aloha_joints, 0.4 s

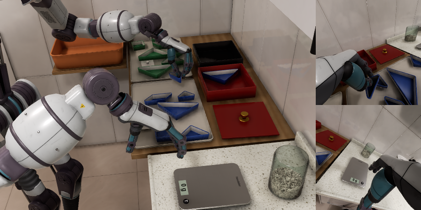R joints 34 35 -35 121 28 -85 31, 597 -122 206, 0 0 -100, 97 26 0, 119, tips 21 -14 152, 30 130 154, 6 130 155. L joints -16 37 19 117 46 -54 24, 489 456 107, 19 -33 -93, -96 -28 -9, 0, tips 22 -47 152, 33 -66 154, 8 -66 154. Torso joints 569. Base. Camera 899 -774 864, -32 75 -58, 93 36 -6
[-0.273, 0.651, 0.334, 2.041, 0.808, -0.934, 0.415, 0.00, 0.022, -0.047, 0.152, 0.033, -0.066, 0.154, 0.008, -0.066, 0.154, 0.587, 0.611, -0.607, 2.104, 0.497, -1.483, 0.550, 1.00, 0.021, -0.014, 0.152, 0.030, 0.130, 0.154, 0.006, 0.130, 0.155, 0.569, 0.000, 0.000, 0.000]

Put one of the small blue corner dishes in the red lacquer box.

[0.068, 0.459, 0.238, 1.891, 0.271, -1.117, 0.784, 0.00, 0.023, -0.058, 0.149, 0.032, -0.060, 0.152, 0.008, -0.061, 0.152, 0.585, 0.612, -0.606, 2.104, 0.498, -1.481, 0.549, 1.00, 0.021, -0.014, 0.152, 0.030, 0.130, 0.154, 0.006, 0.130, 0.155, 0.569, 0.000, 0.000, 0.000]
